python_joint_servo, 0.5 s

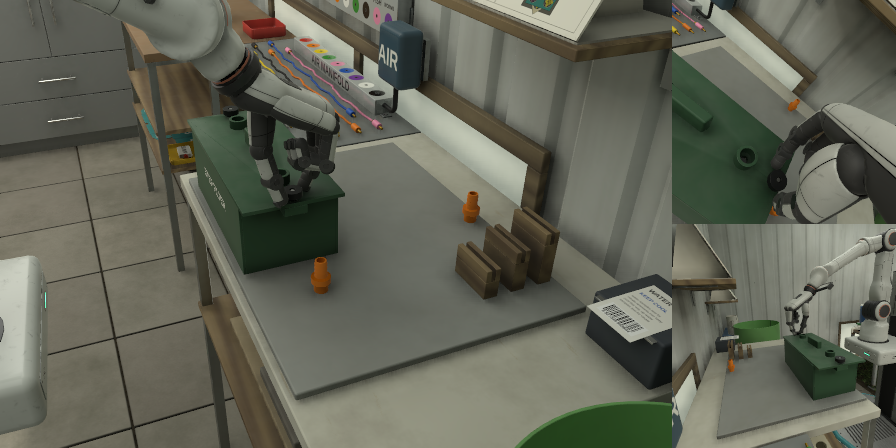R joints -1 -8 127 2 29 -21, 555 48 160, -1 0 -100, 99 14 -1, 13, tips 9 42 177, 34 91 179, 9 63 99, -14 58 89, -31 58 80. Torso joints 458. Base. Camera 321 -763 612, 30 80 -52, 94 -35 0
arm.servo_j([-0.023, -0.145, 2.213, 0.030, 0.513, -0.369])
arm.gripper.move(0.013)
arm.move_thumb(0.009, 0.042, 0.177)
arm.move_index(0.034, 0.091, 0.179)
arm.move_middle(0.009, 0.063, 0.099)
arm.move_ring(-0.014, 0.058, 0.089)
arm.move_little(-0.031, 0.058, 0.080)
torso.move(0.458)
base.move(0.000, 0.000, 0.000)

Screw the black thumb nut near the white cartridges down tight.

arm.gripper.move(0.000)
arm.move_thumb(0.011, 0.060, 0.176)
arm.move_index(0.035, 0.073, 0.176)
arm.move_little(-0.030, 0.058, 0.080)
